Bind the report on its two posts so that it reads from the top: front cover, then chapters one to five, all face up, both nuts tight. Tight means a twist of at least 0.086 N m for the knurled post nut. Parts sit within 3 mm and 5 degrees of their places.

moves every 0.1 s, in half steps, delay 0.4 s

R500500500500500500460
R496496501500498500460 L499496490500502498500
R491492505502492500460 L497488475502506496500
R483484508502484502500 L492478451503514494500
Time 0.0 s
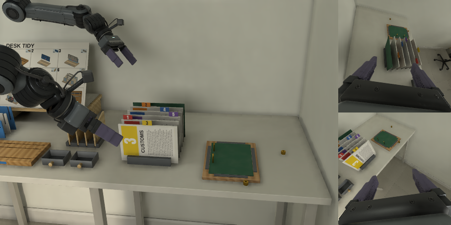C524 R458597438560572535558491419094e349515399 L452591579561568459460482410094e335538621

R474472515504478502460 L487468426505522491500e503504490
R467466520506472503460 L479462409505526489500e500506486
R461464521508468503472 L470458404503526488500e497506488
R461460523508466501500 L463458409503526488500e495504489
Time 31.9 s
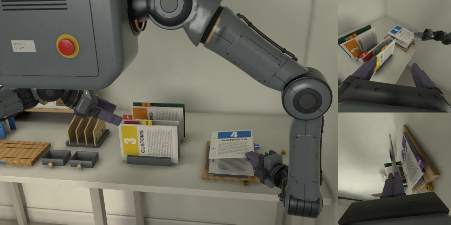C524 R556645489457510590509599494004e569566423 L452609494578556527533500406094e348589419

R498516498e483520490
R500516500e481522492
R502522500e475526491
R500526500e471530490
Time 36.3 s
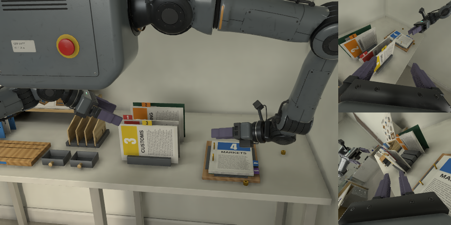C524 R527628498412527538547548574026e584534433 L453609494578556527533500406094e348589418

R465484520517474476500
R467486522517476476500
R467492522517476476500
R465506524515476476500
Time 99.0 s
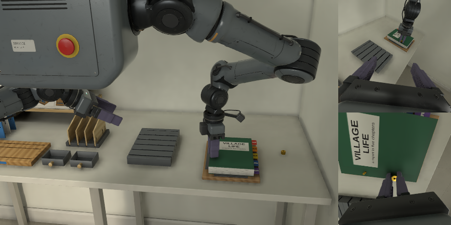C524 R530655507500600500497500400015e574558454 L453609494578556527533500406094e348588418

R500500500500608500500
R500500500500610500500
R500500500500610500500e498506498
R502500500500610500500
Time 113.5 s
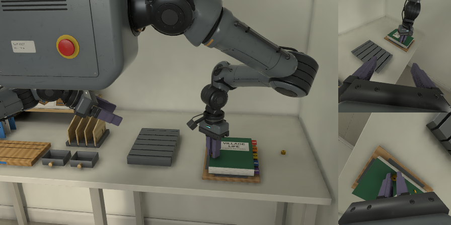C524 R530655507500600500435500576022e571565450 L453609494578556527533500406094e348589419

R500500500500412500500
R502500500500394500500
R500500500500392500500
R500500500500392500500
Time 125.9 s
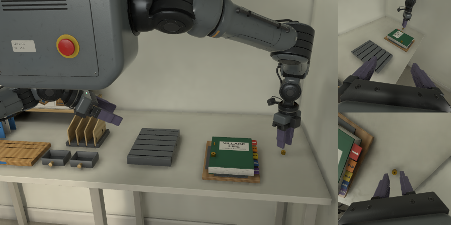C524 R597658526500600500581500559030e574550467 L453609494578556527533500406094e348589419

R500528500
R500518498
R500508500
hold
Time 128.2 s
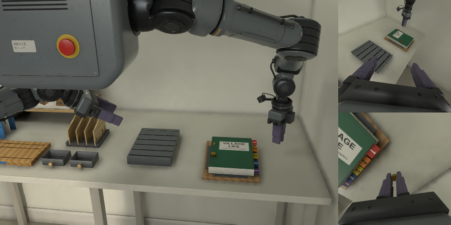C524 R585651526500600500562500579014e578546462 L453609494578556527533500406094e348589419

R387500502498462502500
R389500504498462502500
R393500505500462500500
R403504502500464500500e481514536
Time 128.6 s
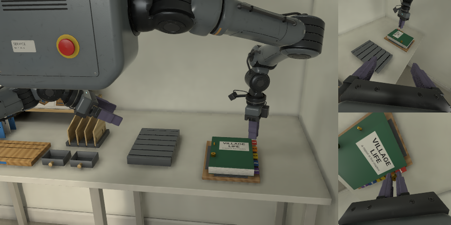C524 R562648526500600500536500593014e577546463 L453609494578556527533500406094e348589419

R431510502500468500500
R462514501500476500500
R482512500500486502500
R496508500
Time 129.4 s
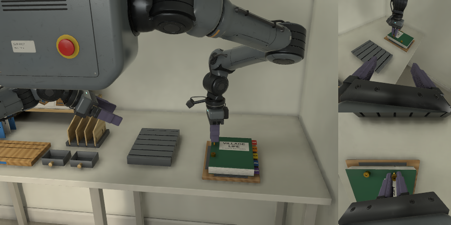C524 R533651527500600500496500600014e572551472 L453609494578556527533500406094e348589419

R500502500
R500504500
R498506500
R498508500
R500512500
R500512500
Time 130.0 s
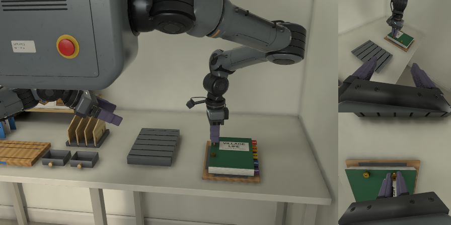C524 R533652527500600500496500600014e572551472 L453609494578556527533500406094e348589419

R500510500
R500508500
hold
hold
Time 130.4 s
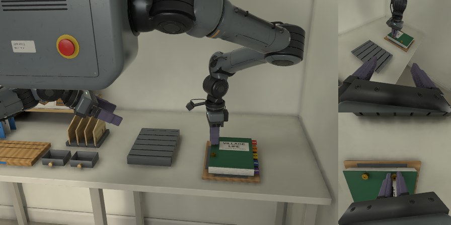C524 R533654527500600500496500600014e571552473 L453609494578556527533500406094e348589419

R500502500500546500500
R500502500500590500500
R500502500500606500500
R500502500500608500500
R500502500500608500500
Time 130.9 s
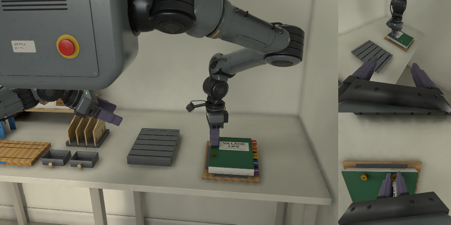C524 R533655527500600500501500600014e571553472 L453609494578556527533500406094e348589419

R500502500500608500500
R500502500500608500500
R500502500500610500500
R500502500500610500500
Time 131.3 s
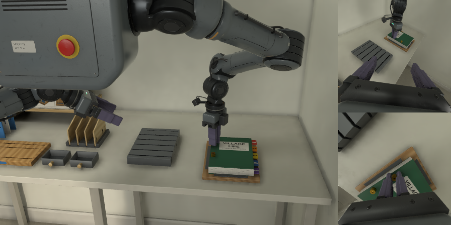C524 R533655527500600500572500569014e570556470 L453609494578556527533500406094e348589419

R500502500500608500500
R500502500500608500500
R500502500500608500500
R500502500500608500500
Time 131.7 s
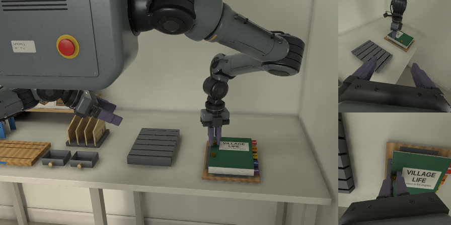C524 R533655527500600500600500494014e569559469 L453609494578556527533500406094e348589419

R500502500500608500500
R500502500500608500500
R500502500500610500500e500498500
R500502500500610500500
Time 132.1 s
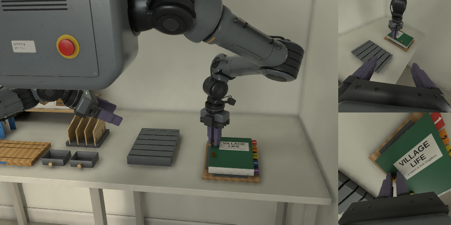C524 R533655527500600500564500423014e568562467 L453609494578556527533500406094e348589419

R500502500500608500500e500500500
R500502500500606500500e504496502
R500502500500608500500
R500502500500608500500e500500500
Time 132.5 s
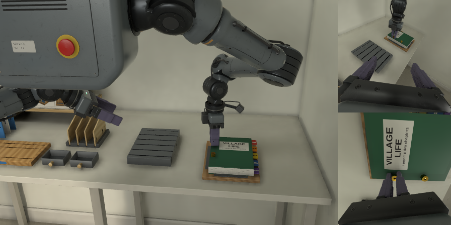C524 R533655527500600500486500401014e567563467 L453609494578556527533500406094e348588418

R500502500500608500500e502496500
R500502500500608500500
R500502500500608500500e500498500
R500502500500606500500
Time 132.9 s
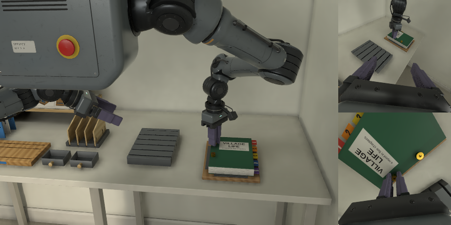C524 R533655527500600500418500443014e568563467 L453609494578556527533500406094e348589419

R500502500500606500500
R500502500500608500500e497510494
R500502500500600500515
R500502500500562500509
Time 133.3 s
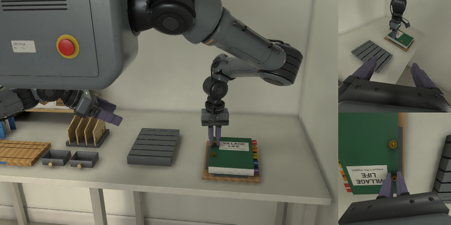C524 R533655527500600500402500521014e568563467 L453609494578556527533500406094e348588418

hold
hold
R500500500500492500500
R500498500500454500500
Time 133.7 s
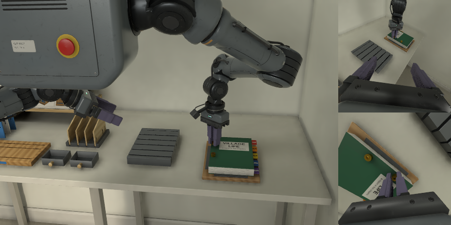C524 R533655527500600500443500582014e567565466 L453609494578556527533500406094e348589418

R500498500500412500500
R502500500500394500500
R500500500500392500500
R500500500500390500500
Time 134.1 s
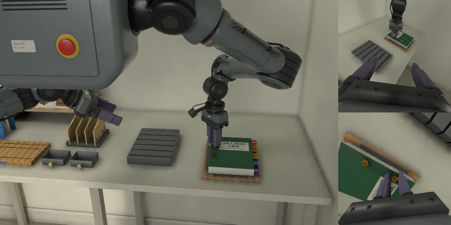C524 R533655527500600500440500580023e567565466 L453609494578556527533500406094e348589418

R500500502500390500500
R500500500500392500500
R500500500500392500500e509480509
R500500500500390500500
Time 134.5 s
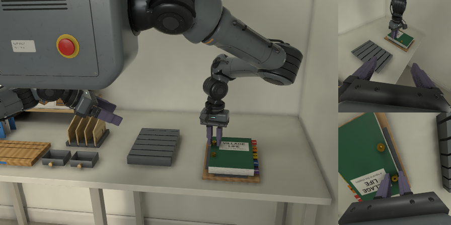C524 R533655527500600500401500513023e568562467 L453609494578556527533500406094e348589418

R500498500500390500500
R500500500500392500500
R500500500500392500500
R500500500500390500500
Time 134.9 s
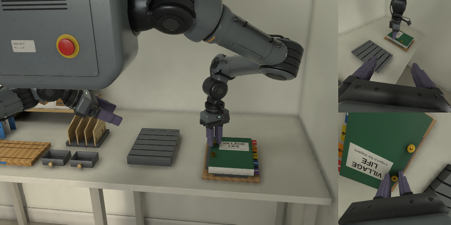C524 R533655527501600500424500435023e569559469 L453609494578556527533500406094e348589419

R500500500500390500500
R500500500500392500500
R500500500500392500500
R500500500500390500500e503482510
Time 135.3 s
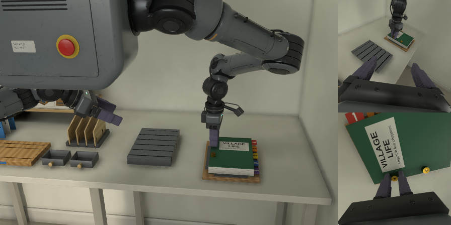C524 R533655527500600500497500400023e570556471 L453609494578556527533500406094e348589419

R500500500500390500500
R500500500500392500500
R500500498500392500500
R500498500500390500500
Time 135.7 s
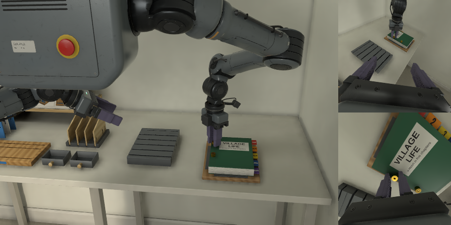C524 R533655527500600500572500431023e571553473 L453609494578556527533500406094e348589419

R500500500500390500500
R500500502500392500500
R500500500500392500500
R500500500500390500500e500482514
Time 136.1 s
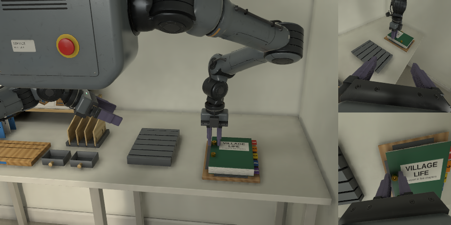C524 R533655527500600500600500507023e571550474 L453609494578556527533500406094e348588418

R500500500500398500487
R500498500500438500500
hold
hold
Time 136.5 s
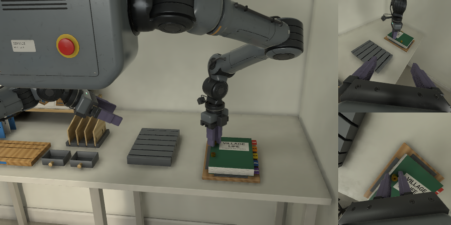C524 R533655527500600500562500579023e571547477 L453609494578556527533500406094e348589418

hold
hold
R500500500498500500495
hold
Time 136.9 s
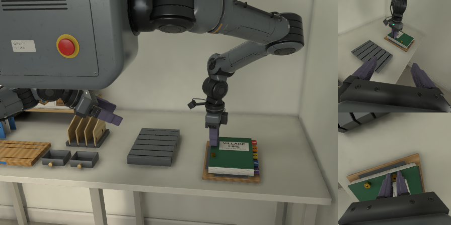C524 R533655527500600500528500596014e571546477 L453609494578556527533500406094e348589418

hold
R500500500500546500500
R500500500500592500500
R500500500500606500500
R500500500500608500500
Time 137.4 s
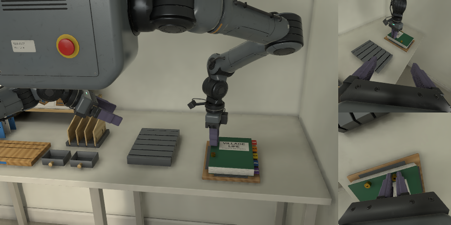C524 R533655527500600500528500596014e571546478 L453609494578556527533500406094e348589419

R500500500500608500500
R500500500500608500500
R500500500500608500500
R500500500500606500500e501508492
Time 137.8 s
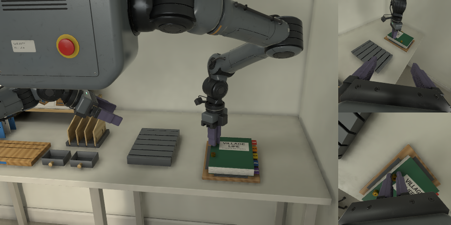C524 R533655527500600500581500559014e571549475 L453609494578556527533500406094e348589419

R500500500500606500500
R500500500500608500500
R500500500500608500500
R500500500500608500500
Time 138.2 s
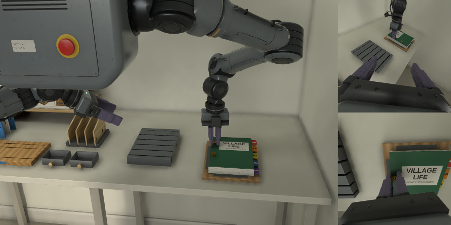C524 R533655527500600500598500481014e571552473 L453609494578556527533500406094e348589419

R498500500500608500500
R498500500500606500500
R498500500500606500500e497508496
R500500500500608500500
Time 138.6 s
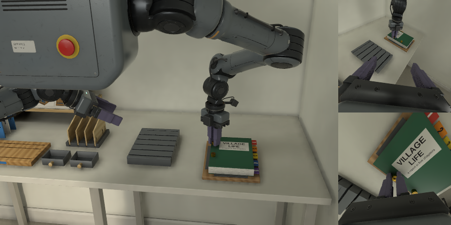C524 R533655527500600500553500415014e570555471 L453609494578556527533500406094e348589419

R500500500500608500500
R500500500500608500500
R500500500500606500500
R500500500500606500500
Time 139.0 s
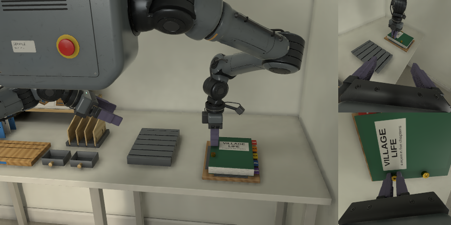C524 R533655527500600500473500404014e570557470 L453609494578556527533500406094e348588418

R500500500500608500500
R500500500500608500500e496510498
R500500500500608500500
R500500500500608500500
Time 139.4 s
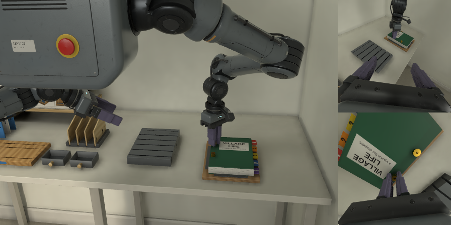C524 R533655527500600500411500454014e569561468 L453609494578556527533500406094e348588418

R500500500500608500500
R500500500500600500514
R500500500500562500509
hold
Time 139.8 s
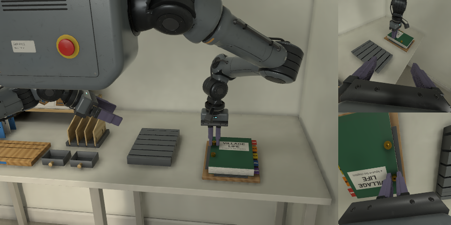C524 R533655527500600500406500534014e568563467 L453609494578556527533500406094e348589419

hold
R500500500500500500500
hold
R500500500500492500500
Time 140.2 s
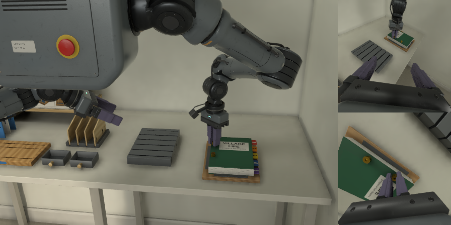C524 R533655527500600500440500580014e567566466 L453609494578556527533500406094e348589419

R500500500500454500500
R502500500500412500500
R502500500500394500500
R500498500500392500500e507480511
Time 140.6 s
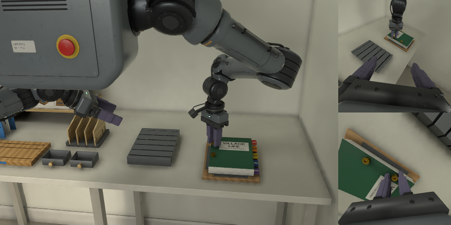C524 R533655527500600500440500580023e567565466 L453609494578556527533500406094e348589419

R498500500500392500500
R500500502500390500500
R500500500500390500500
R500500500500392500500
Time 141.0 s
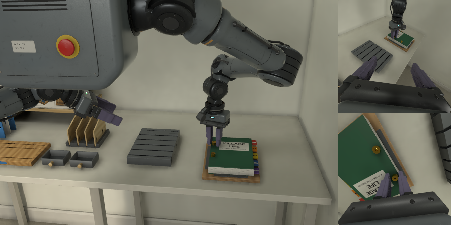C524 R533655527500600500404500527023e568562467 L453609494578556527533500406094e348589418

R500500500500392500500
R500500500500390500500
R500498500500390500500
R500500500500392500500
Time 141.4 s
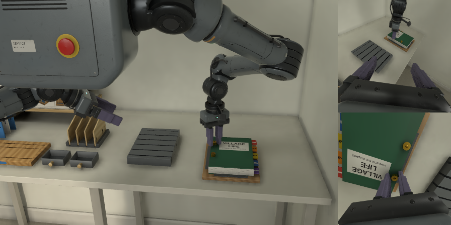C524 R533655527500600500415500447023e569559469 L453609494578556527533500406094e348588418

R500500500500392500500e504482513
R500500500500392500500
R500498500500390500500
R500500500500390500500
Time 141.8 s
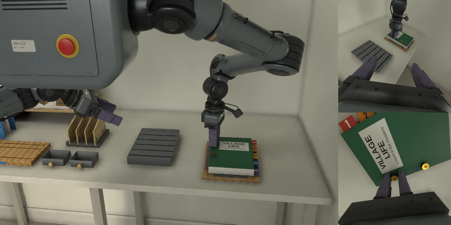C524 R533655527500600500483500401023e570557470 L453609494578556527533500406094e348588418

R500500500500392500500
R500500500500392500500
R500500500500390500500
R500500500500390500500
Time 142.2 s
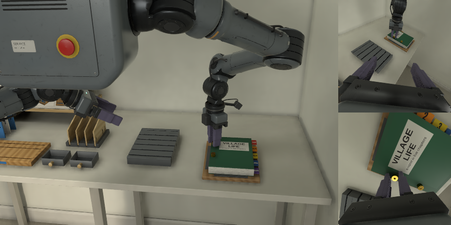C524 R533655527500600500562500422023e571554472 L453609494578556527533500406094e348589418

R500500500500392500500
R500500500500392500500e503482510
R500500500500390500500
R500500500500390500500
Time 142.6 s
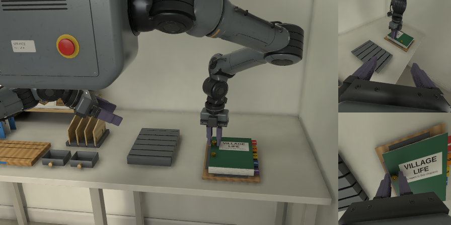C524 R533655527500600500600500493023e571551474 L453609494578556527533500406094e348589418

R500500500500392502500
R500500500500400500487
R500500500500438500500
hold
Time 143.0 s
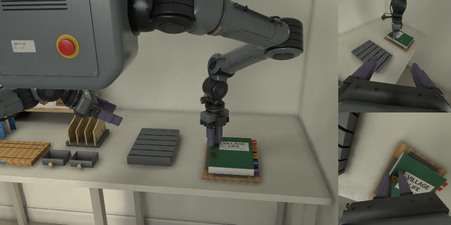C524 R533655527500600500572500569023e571548476 L453609494578556527533500406094e348589419

R500500500
hold
hold
hold
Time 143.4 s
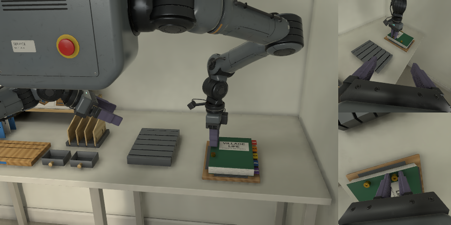C524 R533655527500600500522500598023e571546477 L453609494578556527533500406094e348589419

R500498500500500500495
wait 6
R500496500500546500500
R500496500500592500500
R500498500500608500500
R502498500500610500500e499510494
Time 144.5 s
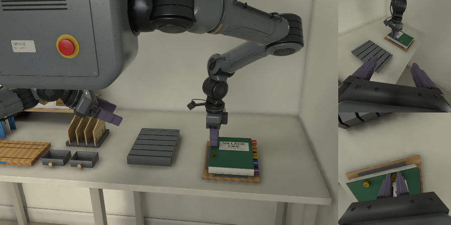C524 R533655527500600500522500598014e571546477 L453609494578556527533500406094e348589419

R502498500500610500500
R500498500500608500500
R500498500500608500500
R500498500500608500500
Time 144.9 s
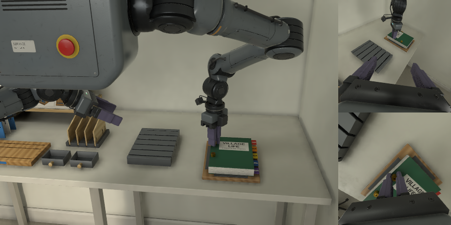C524 R533655527500600500584500555014e571549475 L452609494578556527533500406094e348589419

R500498500500610500500
R500498500500610500500e499508494
R500498500500608500500
R500496500500608500500
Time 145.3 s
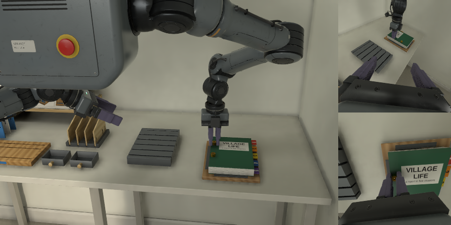C524 R533655527500600500597500476014e571552473 L453609494578556527533500406094e348589419

R500496500500610500500
R500498500500610500500
R500498500500608500500
R500498500500608500500
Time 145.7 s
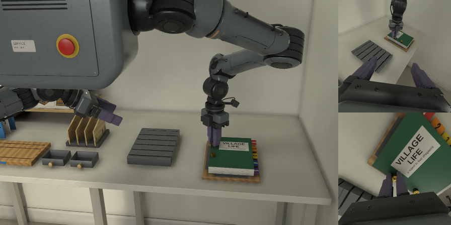C524 R533655527500600500547500412014e570554471 L453609494578556527533500406094e348589418

R500498502500610500500e498508498
R500498502500610500500
R500496502500608500500
R500496500500608500500
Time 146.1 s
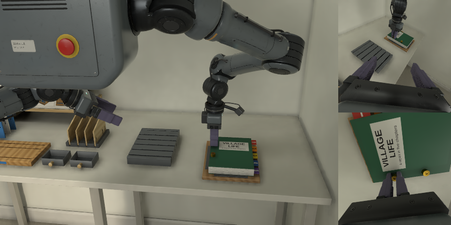C524 R533655526500600500466500406014e570558469 L452609494578556527533500406094e348589418

R500496500500610500500
R500498502500610500500
R500498502500608500500
R500498500500608500500
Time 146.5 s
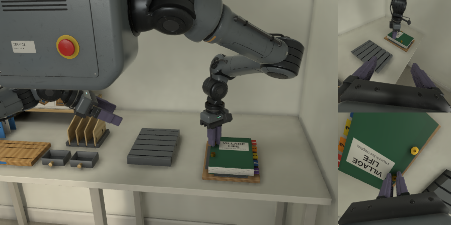C524 R533655526500600500407500462014e569560468 L453609494578556527533500406094e348589419

R502496500502610500500
R502496500500602500515e497506494
R500498500500562500509
hold
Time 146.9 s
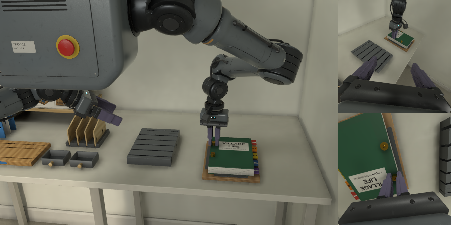C524 R533655527500600499410500543014e567564467 L452609494578556527533500406094e348589419

hold
R502498500500500500500
hold
R500500500500492500500
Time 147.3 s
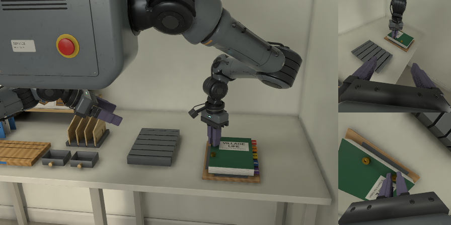C524 R533655527500600500441500581019e567565466 L453609494578556527533500406094e348588418

R500500500500454500500
R500500500500412500500
R500500500500394500500
R500500500500392500500
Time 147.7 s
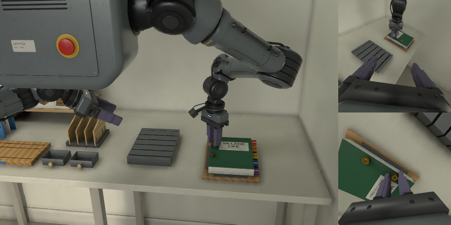C524 R533655527500600500439500579023e567565466 L453609494578556527533500406094e348588418

R500500500500392500500
R500500500500392500500
R500500500500390500500e507482511
R500498500500390500500
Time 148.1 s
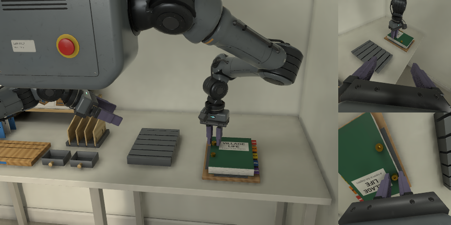C524 R533655527500600500401500517023e568563467 L453609494578556527533500406094e348589418

R500498500500390500500
R498500500500392500500
R500500500500392500500
R500500500500390500500
